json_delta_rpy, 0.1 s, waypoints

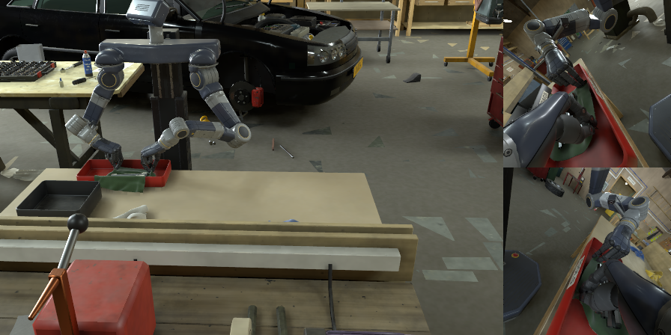R 329 -151 856, 0 13 -99, 0 99 13, 0, tips 16 40 125, 22 49 125, 7 48 126, -10 43 56, -22 42 51. L 343 -1 850, 0 -13 -99, 1 99 -13, 0, tips 15 -39 125, 26 -47 125, 6 -50 126, -10 -43 55, -22 -42 51. Base. Camera 2220 527 1744, -90 -5 -43, -5 100 -1

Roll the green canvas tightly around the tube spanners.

{"right": {"position": {"x": 2.7, "y": -1.7, "z": 3.0}, "rotation": {"roll": 0.8, "pitch": 0.2, "yaw": 0.0}, "thumb": {"thumb_x": 3.1, "thumb_y": 31.4, "thumb_z": -15.1}, "index": {"index_x": -2.8, "index_y": -14.6, "index_z": -6.4}, "middle": {"middle_x": -2.5, "middle_y": -15.3, "middle_z": -9.1}, "ring": {"ring_x": 0.4, "ring_y": -1.2, "ring_z": 0.9}, "little": {"little_x": 0.4, "little_y": 0.0, "little_z": 0.0}}, "left": {"position": {"x": 3.0, "y": 0.1, "z": 2.3}, "rotation": {"roll": -1.0, "pitch": 0.5, "yaw": -0.1}, "thumb": {"thumb_x": 3.9, "thumb_y": -31.6, "thumb_z": -14.9}, "index": {"index_x": -6.5, "index_y": 12.1, "index_z": -5.2}, "middle": {"middle_x": -2.2, "middle_y": 15.2, "middle_z": -9.1}, "ring": {"ring_x": -0.1, "ring_y": -0.3, "ring_z": -0.3}, "little": {"little_x": 0.3, "little_y": 0.0, "little_z": 0.1}}, "base": {"forward": -0.7, "left": -0.1, "turn_left": 0.0}}
